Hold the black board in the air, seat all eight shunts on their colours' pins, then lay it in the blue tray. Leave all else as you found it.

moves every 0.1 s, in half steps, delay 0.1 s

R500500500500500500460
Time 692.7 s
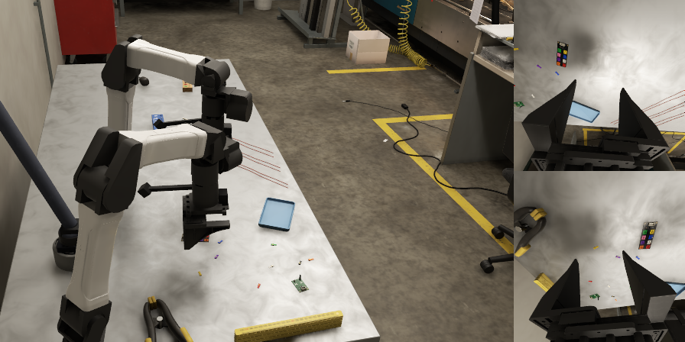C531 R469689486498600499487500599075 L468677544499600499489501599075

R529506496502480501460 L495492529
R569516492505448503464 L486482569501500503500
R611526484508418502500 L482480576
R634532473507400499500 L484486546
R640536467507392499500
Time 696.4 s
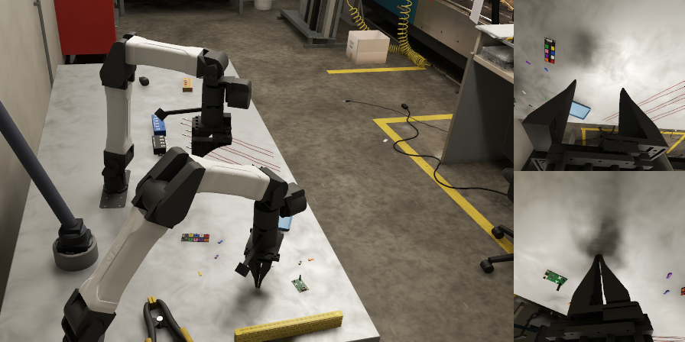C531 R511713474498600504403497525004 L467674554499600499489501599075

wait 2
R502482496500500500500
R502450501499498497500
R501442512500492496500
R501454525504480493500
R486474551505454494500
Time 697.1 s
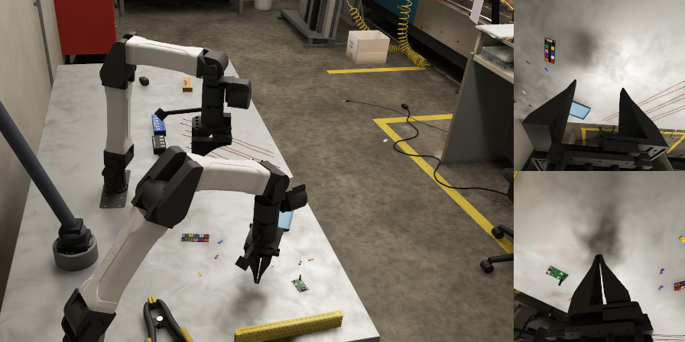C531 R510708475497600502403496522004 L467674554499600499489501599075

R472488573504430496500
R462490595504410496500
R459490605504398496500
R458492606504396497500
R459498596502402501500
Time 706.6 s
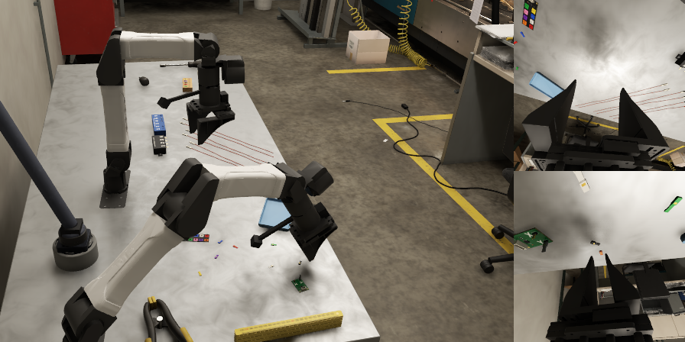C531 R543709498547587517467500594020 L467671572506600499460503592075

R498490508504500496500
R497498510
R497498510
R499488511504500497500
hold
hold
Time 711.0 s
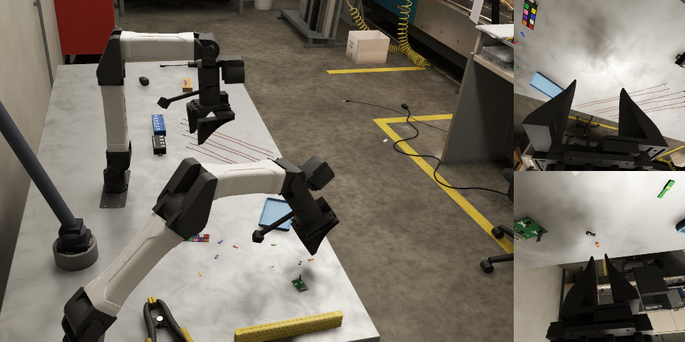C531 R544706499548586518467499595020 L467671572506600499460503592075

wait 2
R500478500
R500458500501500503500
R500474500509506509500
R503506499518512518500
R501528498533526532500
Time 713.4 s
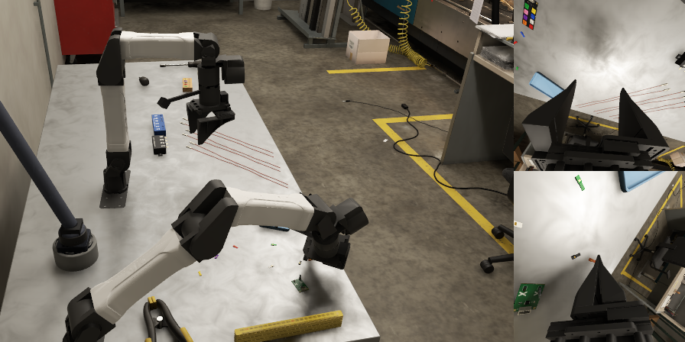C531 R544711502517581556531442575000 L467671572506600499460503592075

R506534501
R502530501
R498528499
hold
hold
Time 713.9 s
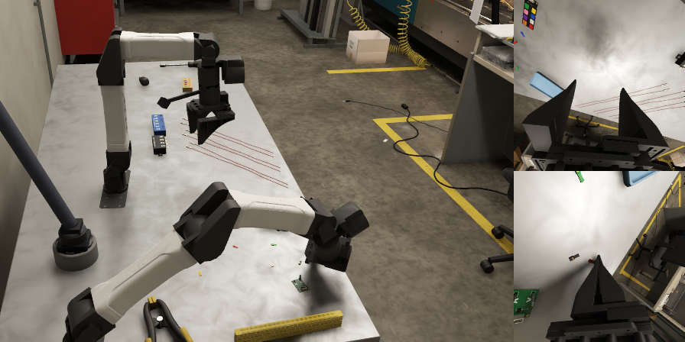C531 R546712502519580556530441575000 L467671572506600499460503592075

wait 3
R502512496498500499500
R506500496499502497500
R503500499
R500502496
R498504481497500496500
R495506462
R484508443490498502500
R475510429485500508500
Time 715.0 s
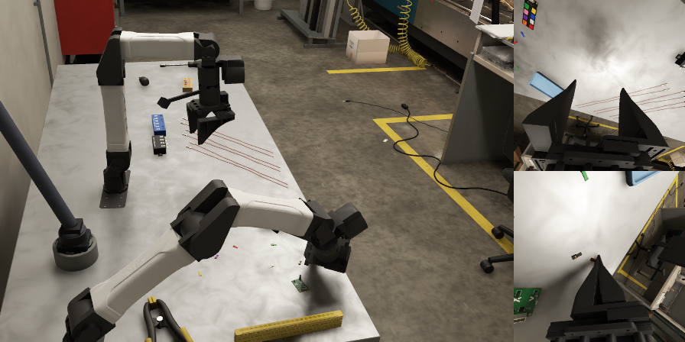C531 R545712499521580556527440575000 L467671572506600499460503592075

R473510428484502510500
R472510435484502510500
R478508451
hold
R487508478
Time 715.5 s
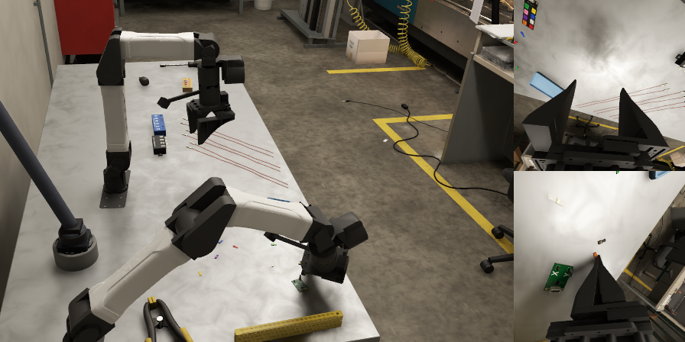C531 R542712490519583552529445578000 L467671572506600499460503592075

hold
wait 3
R495478493495498502510
R500454504492496498500
R498474499462500492500
R493508496429504485500
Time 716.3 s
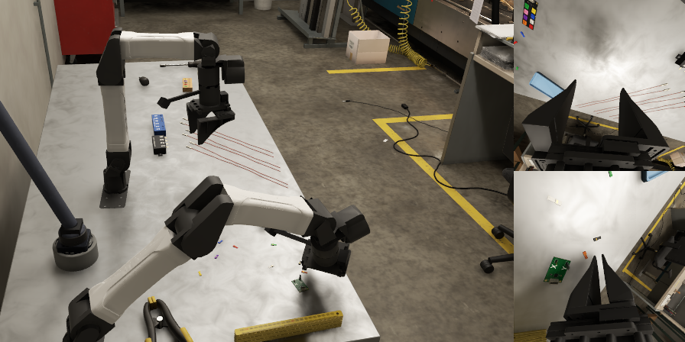C531 R543706490520587545528451582010 L467671572506600499460503592075

R483524498406504478500
R480520499406502473500
R486512497436502479500
R492508494470502492500
hold
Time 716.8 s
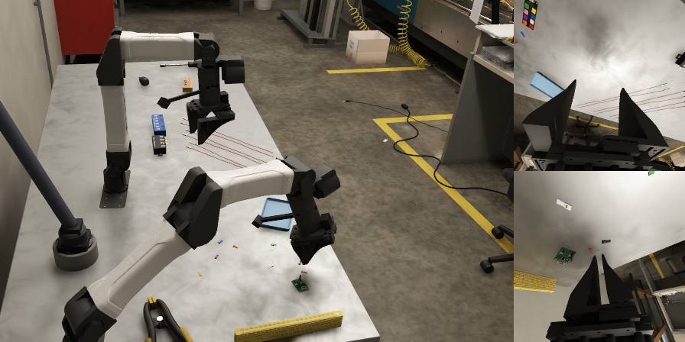C531 R540708491537593492526498597010 L467671572506600499460503592075

R503506495
hold
hold
hold
R504502478499512497500
R507494463502522496500
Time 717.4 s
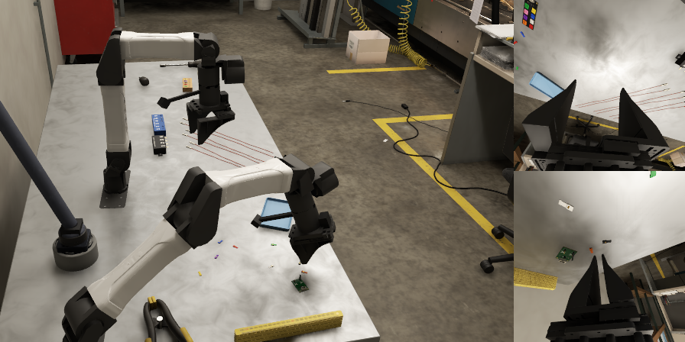C531 R540708490537592490527499596010 L467671572506600499460503592075

R504490464
R507482481500510496500
hold
hold
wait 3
R503484504503500495510
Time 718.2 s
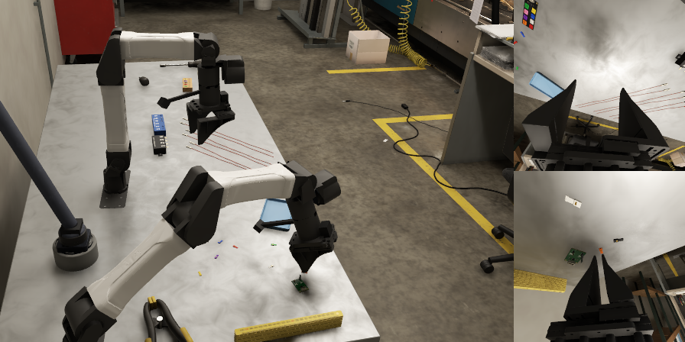C531 R540710486535593487534500594010 L467671572506600499460503592075

R500492509
R501498507
R500498509504500493500
hold
hold
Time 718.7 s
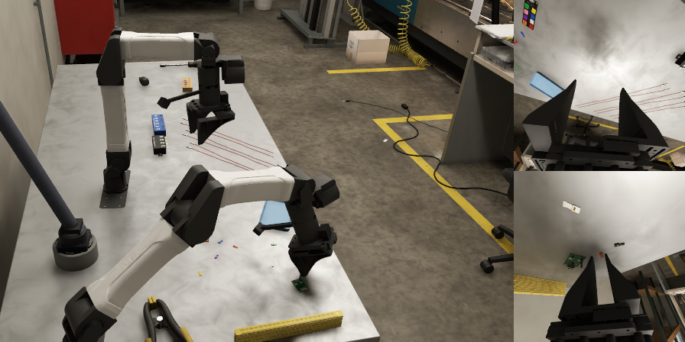C531 R539712486537592488534499594020 L467671572506600499460503592075

R500490509500500496500
hold
hold
hold
hold
R503488504502500496486
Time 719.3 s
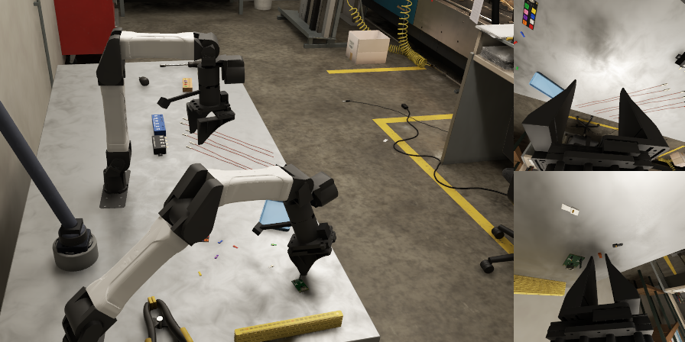C531 R539712487537592488534499594020 L467671572506600499460503592075

hold
hold
R500490504502500496497
hold
hold
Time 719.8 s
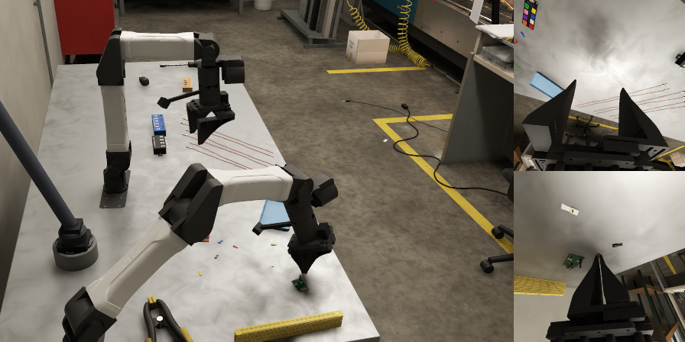C531 R539712487538592488534498594004 L467671572506600499460503592075

R501490503501500498506
hold
hold
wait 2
R500476500499500502500
R493464501500500504500
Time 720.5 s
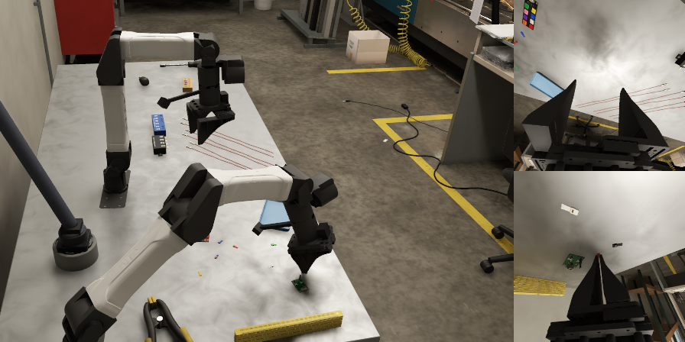C531 R539712487537592488534499594004 L467671572506600499460503592075

R476468521497502505500
R449488539496508507500
R411492574497512505500
R381490599499514502500
R369498611497514501500
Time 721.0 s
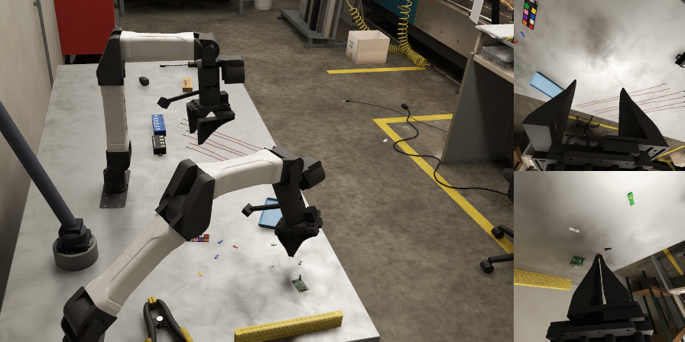C531 R528705497533593486539500592004 L467671572506600499460503592075

R377502604496516498500
R412502577496514496500
R447508547496508496500
R474514525500504496500
R492518512502502496500
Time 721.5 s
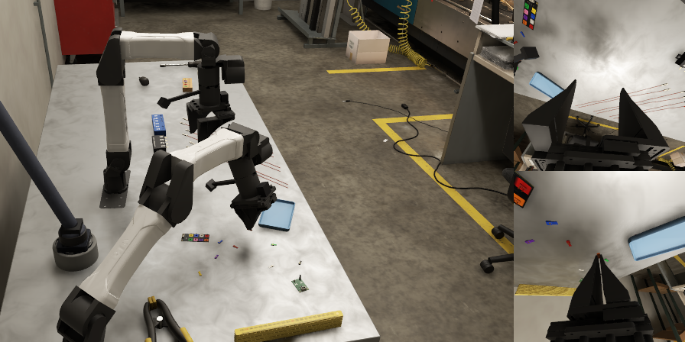C531 R506705518534593483547499588004 L467671572506600499460503592075

R496528503
R499524502500500496500
R502512501
hold
R504494502502502496500
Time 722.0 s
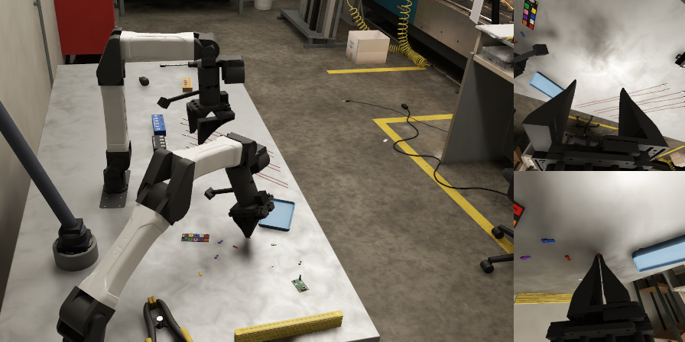C531 R505711518534592483547499588004 L467671572506600499460503592075

hold
hold
R501492503502502496510
hold
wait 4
R503486495500500504500
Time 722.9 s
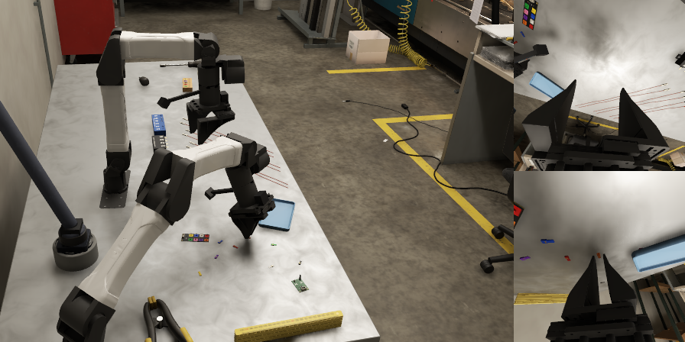C531 R505711518534592483548498588014 L467671572506600499460503592075

R504478487502494510500
R513460478504474513500
R531452460506452514500
R547448436508428515500
R555452420508408515500
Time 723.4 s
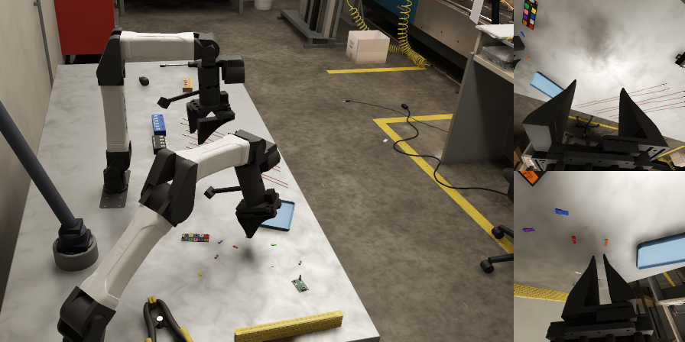C531 R508706512527596490526502596014 L467671572506600499460503592075

R554462415509400509500
R549470419511404501500
R537478436508422497500
R525490459507448495500
R514528476504474500500
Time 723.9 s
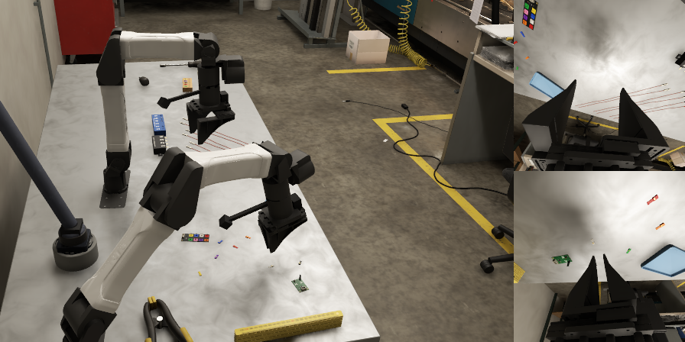C531 R519701494520597512454498589014 L467671572506600499460503592075

R502560487500490504500
R500550496
hold
R499520497501498503500
hold
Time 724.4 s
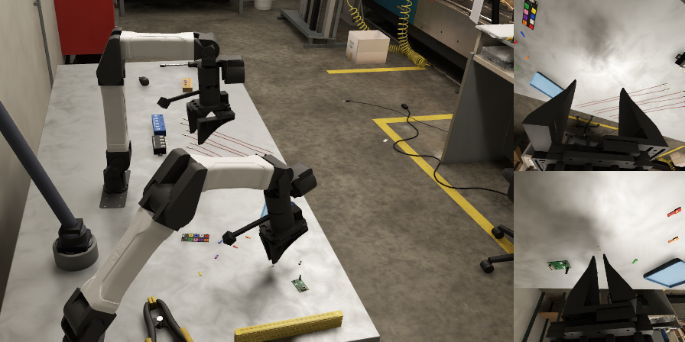C531 R520708492519597514448498585014 L467671572506600499460503592075

hold
hold
hold
R500506500500500500506
R502504501502502496500
R503510499502502496500
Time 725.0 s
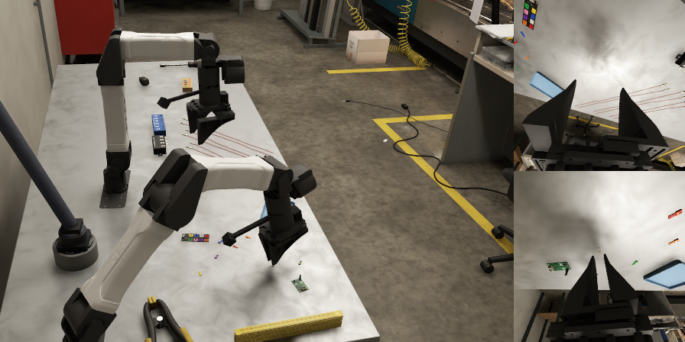C531 R520709492519597514447498585020 L467671572506600499460503592075

R501512498
R504502500
R506496501503502495500
hold
hold
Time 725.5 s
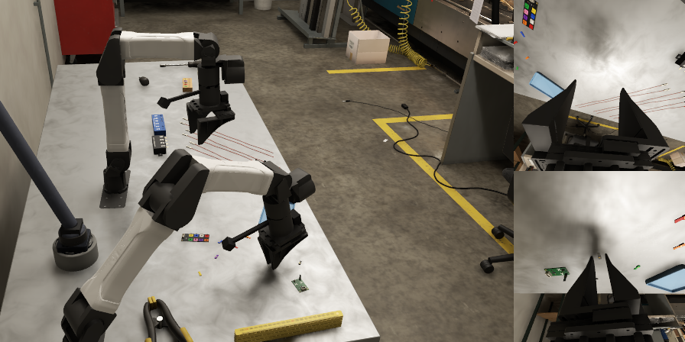C531 R520712492520597515448498585020 L467671572506600499460503592075

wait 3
R503494499501502498486
hold
hold
R502494501499500497497
hold
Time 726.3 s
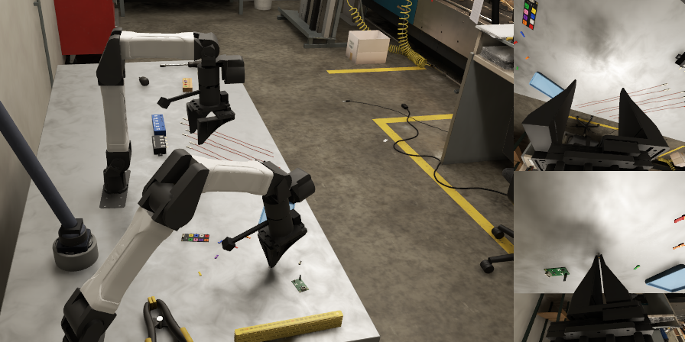C531 R520712492520597515447498585004 L467671572506600499460503592075

R504494497501502498500
R504494497501502498506
hold
hold
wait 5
R503466499
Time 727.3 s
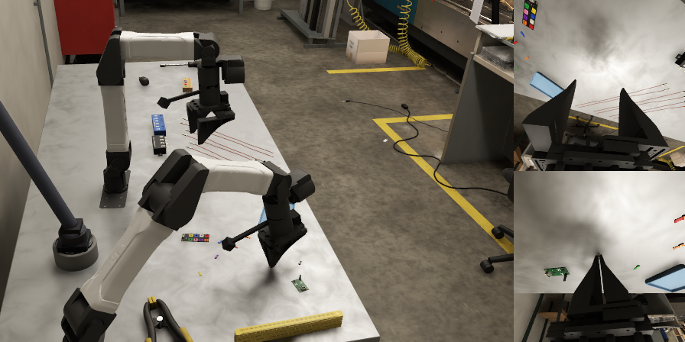C531 R520712492520597515448498585004 L467671572506600499460503592075

R501442498499498497500
R495444506502492496500
R488464510504484496500
R470474514504466496500
R450480515500444496500
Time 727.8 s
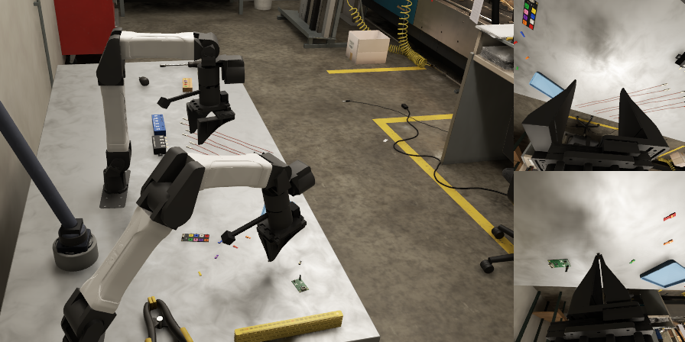C531 R518706492518597516442498581004 L467671572506600499460503592075

R429484516498422495500
R416490516500406496500
R408492514500396496500
R404492513502390496500
R399492510504390497500
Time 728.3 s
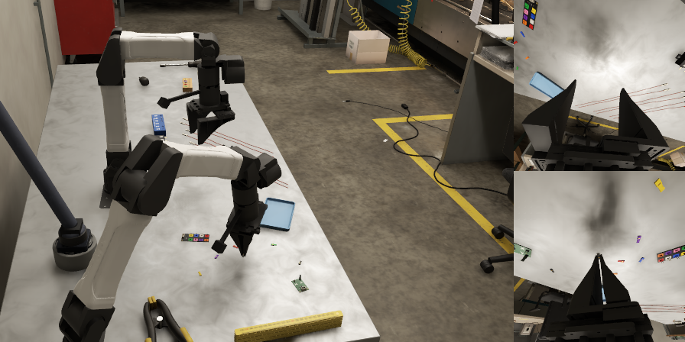C531 R500706495506597522402501522004 L467671572506600499460503592075

R398494507503392499500
R408494505504402500500
R420494507506416501500
R438494503504436504500
R453498501502456505500
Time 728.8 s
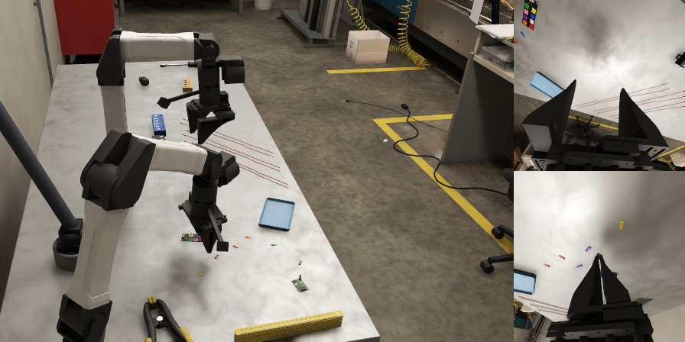C531 R479705497488597522417502444004 L467670572506600499460503592075

R468510497496476507500
R479524494494488508500
R489536499
R494544504498498504500
R495546502502498501500
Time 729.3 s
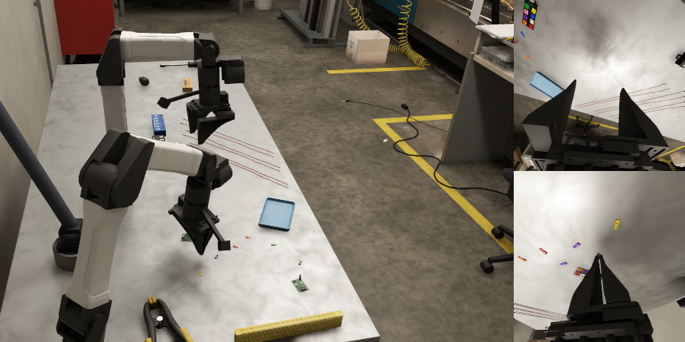C531 R475710497483597518426500433004 L467670572506600499460503592075

R494540499
R492528498
hold
R494522499
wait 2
R493522501499498502510
hold
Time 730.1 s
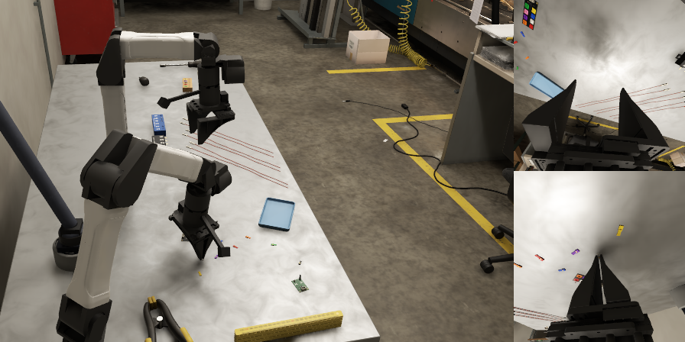C531 R475712497484597520426501432009 L467670572506600499460503592075

R487522494497498505500
hold
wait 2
R496484496500500500500 L538516477498482499460
R502446496504502497500 L578536456499460502460
R503408499 L614552438501442503467
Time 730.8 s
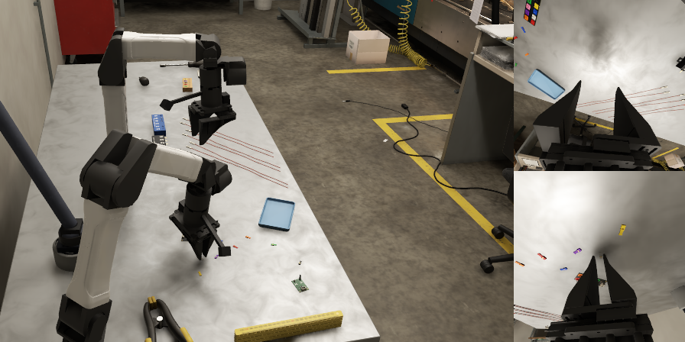C531 R476710496484597519426501433014 L473674568505600499449503586037

R504390509507500495500 L628556432501434503500
R505412512 L631560429501428503500
R504452504 L631566431503426504500
L621572433504430502500
L607576437505438498500
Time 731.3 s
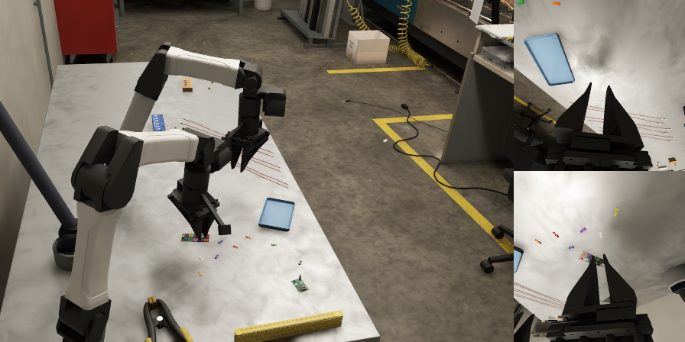C531 R476696497485597522426504433014 L500687553502600502412501547026

R500488500 L588572450503452495500
L567566464502468492500
L538572481503482495500
L513578493503494499500
L495564497502498505500
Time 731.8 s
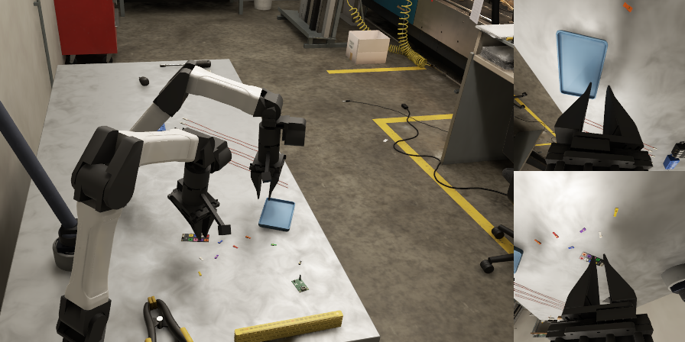C531 R476696497485597522426504433014 L516704544506600503402505518026

hold
L496522500503500504500
hold
hold
hold
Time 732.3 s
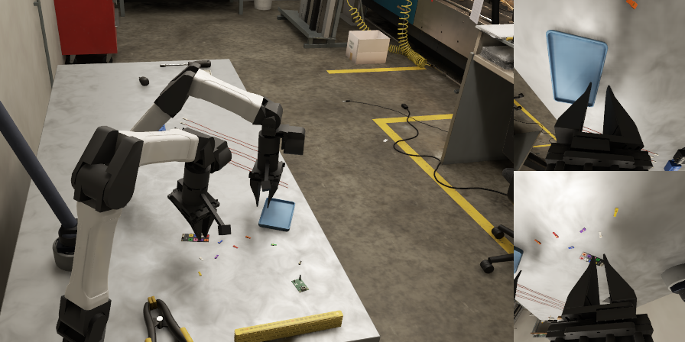C531 R476696497485597522426504433014 L515707544504600503402503518026

hold
R500494500500500500500 L499532502
R500502500 L500546504
L496550503
L496542503
L496530503
L497526501
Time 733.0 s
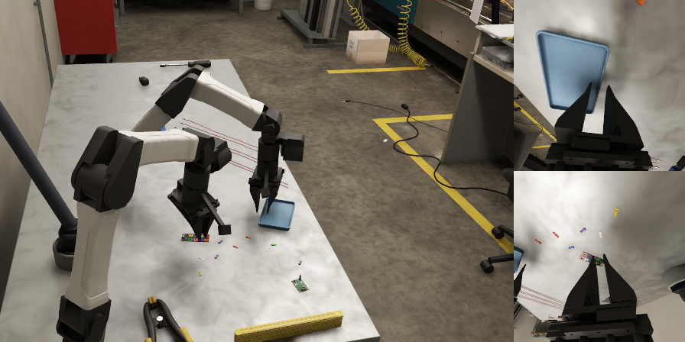C531 R476696497485597522426504433014 L515712544504600503402503518026

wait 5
L498522504504500502474
L498518504
L496520504503500504500
L497520505
hold
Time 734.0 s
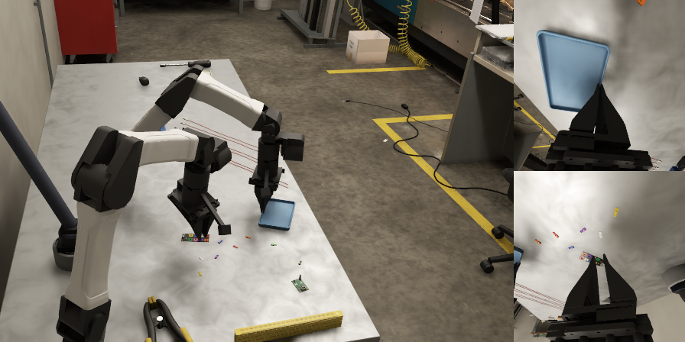C531 R476696497485597522426504433014 L515712544504600503402504518002

hold
L496520503
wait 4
L500480500501498498500
L507450499498492495500
L523454507500468496500
L540474509502446496500
L538504510502454496500
L518536509501476498500
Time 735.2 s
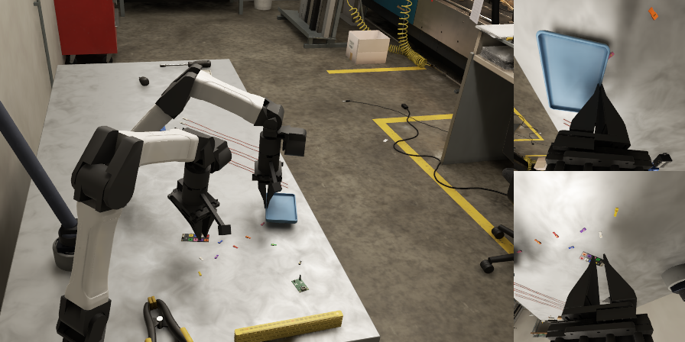C531 R476696497485597522426504433014 L518707545504600504400504495002

L503548508
L496546507
L498532508
hold
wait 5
L500522509501498503516
